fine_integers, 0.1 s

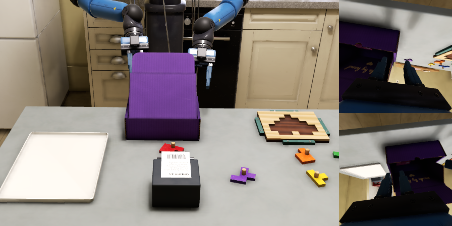R 349 -91 148, 74 10 -67, -12 99 1, 24. L 384 125 120, 77 -9 -63, 9 100 -3, 47. Base. Camera 1676 26 737, -87 0 -49, -1 100 1
34897,-9054,14763,-1397,22951,714,2374,38364,12451,12003,862,22580,-853,4737,0,0,0

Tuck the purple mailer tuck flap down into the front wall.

32574,-7150,18816,-2651,23722,981,2374,39202,14151,12958,1686,23434,-1715,4737,3,-8,-1
